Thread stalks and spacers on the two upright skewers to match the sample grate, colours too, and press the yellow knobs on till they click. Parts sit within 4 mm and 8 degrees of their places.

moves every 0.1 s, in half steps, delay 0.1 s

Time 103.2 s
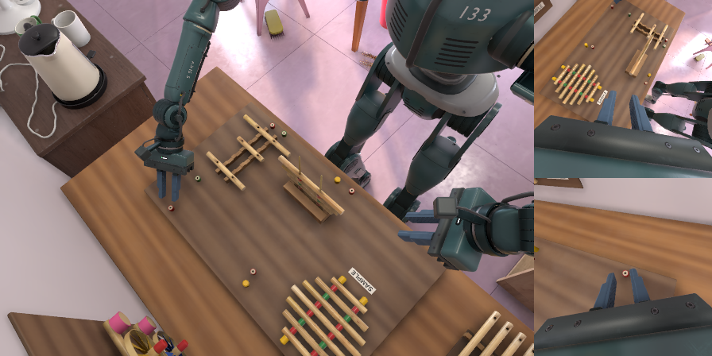C565 R414708332480571433404500528025e460635427 L541653294448581527548501588025e643625284

R500500498
hold
hold
hold
R498512494
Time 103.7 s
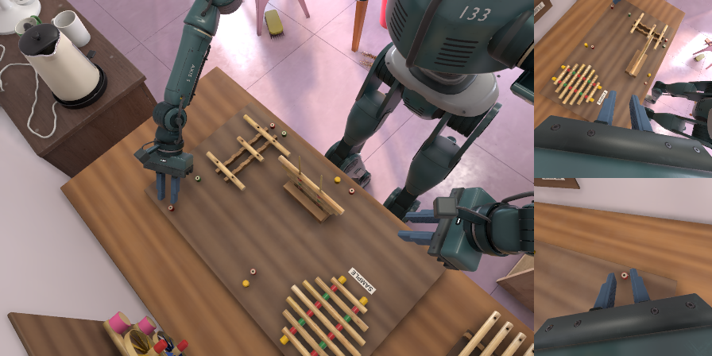C565 R413709332479571433405500530025e461635426 L541653294448581527548501588025e643625284

R497524488500498500500
R497534484
R495534484
R497526488
R498514494
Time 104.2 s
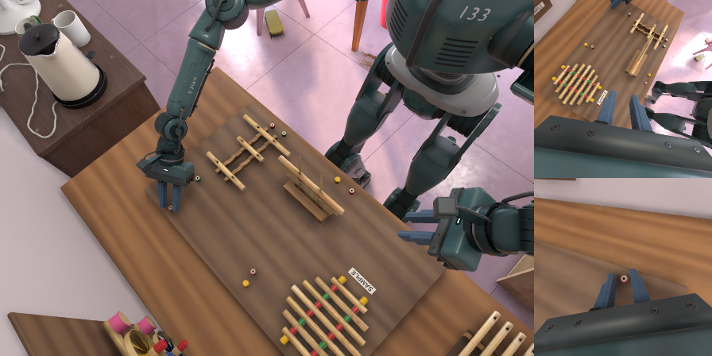C565 R413716328480571433404500529025e462643421 L541653294448581527548501588025e643625284

R498506498
hold
hold
hold
R500500500500500500475
hold
